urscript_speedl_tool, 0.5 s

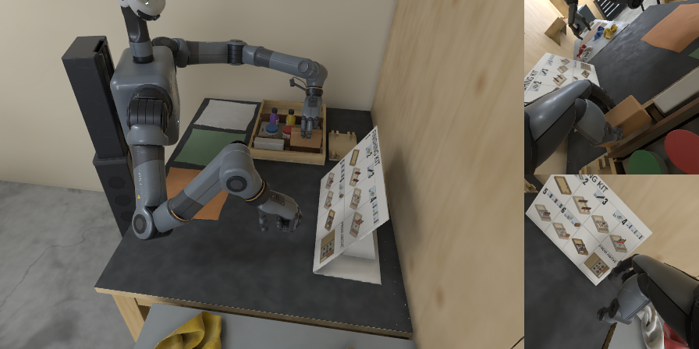R 54 667 588, -1 100 0, 100 1 3, 39, tips 17 9 124, 27 84 125, 6 44 75, -13 40 67. L 180 726 1133, 2 100 0, 15 -1 99, 35, tips 17 -20 123, 26 -71 124, 6 -71 125, -14 -43 56. Base. Camera 1679, 1 64 77, 100 -1 0

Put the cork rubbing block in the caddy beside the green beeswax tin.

speedl(in_tool([0.000, 0.000, 0.000, 0.00, 0.00, 0.00]), a=5) # right
rq_move(152) # right
set_thumb([0.000, 0.000, 0.000]) # right
set_index([0.000, 0.000, 0.000]) # right
set_middle([0.000, 0.000, 0.000]) # right
set_ring([0.000, 0.000, 0.000]) # right
speedl(in_tool([-0.001, 0.003, 0.023, 0.00, -0.01, 0.00]), a=5) # left
rq_move(201) # left
set_thumb([0.000, 0.000, 0.000]) # left
set_index([0.000, 0.000, 0.000]) # left
set_middle([0.000, 0.000, 0.000]) # left
set_ring([0.000, 0.000, 0.000]) # left
set_base([0.000, 0.000, 0.000])
